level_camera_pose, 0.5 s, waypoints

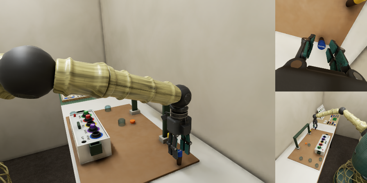R 147 457 641, 1 100 -1, 91 -1 42, 46. Base. Camera 538, -1 30 95, 100 5 0
R537614410501600499591499542046 B500500500

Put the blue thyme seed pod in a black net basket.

R537615410502600498591499542020
